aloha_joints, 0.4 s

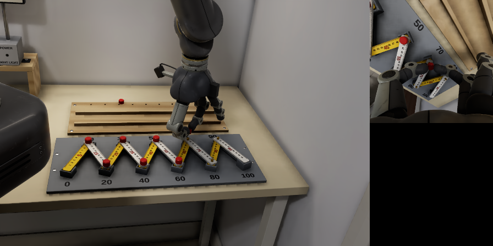R joints -2 45 -16 109 20 30 -35, 577 -101 42, 6 -1 -100, 99 -10 6, 11, tips 0 -19 157, 30 111 168, 0 15 160, -30 111 167. Torso joints 783. Camera -144 -406 520, 79 35 -50, 45 -89 10
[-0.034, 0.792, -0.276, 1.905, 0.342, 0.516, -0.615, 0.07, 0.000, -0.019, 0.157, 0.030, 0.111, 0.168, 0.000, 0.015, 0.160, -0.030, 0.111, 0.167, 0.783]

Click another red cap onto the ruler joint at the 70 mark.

[-0.023, 0.806, -0.270, 1.904, 0.345, 0.511, -0.621, 0.00, 0.000, -0.018, 0.157, 0.030, 0.110, 0.168, 0.000, 0.012, 0.159, -0.030, 0.112, 0.167, 0.783]
